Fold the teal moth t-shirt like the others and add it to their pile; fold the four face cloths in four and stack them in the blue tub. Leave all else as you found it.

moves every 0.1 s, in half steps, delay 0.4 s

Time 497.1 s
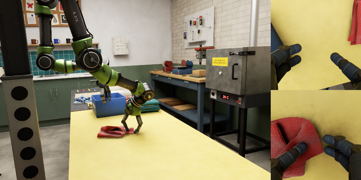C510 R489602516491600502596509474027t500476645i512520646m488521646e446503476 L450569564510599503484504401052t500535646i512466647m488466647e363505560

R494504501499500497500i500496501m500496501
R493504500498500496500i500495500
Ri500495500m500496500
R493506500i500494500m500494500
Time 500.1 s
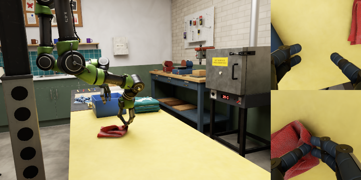C510 R483591519505600501586496449000t500484643i512498645m488497644e426505465 L450569563510599503484504401052t500535646i512466647m488466647e363505560

R463476511502538497500
R463484511498540499500
R460490509497540501500
R459494510494540501500
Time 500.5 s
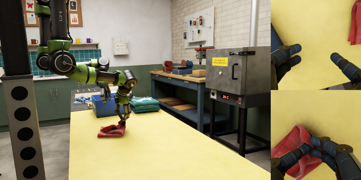C510 R479586520508600503575496434000t500484643i512498645m488497644e419505461 L450569563510599503484504401052t500535646i512466647m488466647e363505560

R459496510494540501500
R459498510496540499500
R459498510497540501500
R459502510497540501500
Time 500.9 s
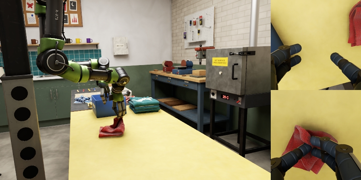C510 R473583522510600500558494419000t500484643i512498645m488497644e414504455 L450569563510599503484504401052t500535646i512466647m488466647e363505560

R460504509496538502500
R463510508491536503500
R463516508488534504500
R463524508483534503500
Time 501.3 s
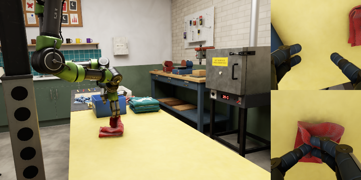C510 R465583524508599494534491406000t500484642i512497645m488497644e412502447 L450569563510599503484504401052t500535646i512466647m488466647e363505560

R465528508483532503500
R468528507483530503500
R472524505485526504500
R476520503488520504500
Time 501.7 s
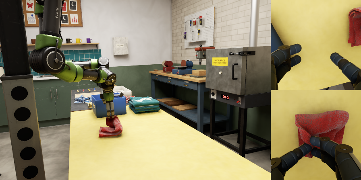C510 R459585525505599487514486402000t500484642i512497645m488497644e416502445 L450569563510599503484504401052t500535646i512466647m488466647e363505560

R483514503491516503500
R490508500
hold
hold
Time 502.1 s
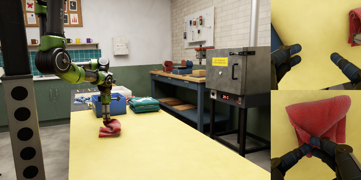C510 R454589526500597477498477403000t500484642i512497644m488498644e420503448 L450569564510599503484504401052t500535646i512466647m488466647e363505560

hold
R496502499
R494506498498498499500
R492510497496496499500
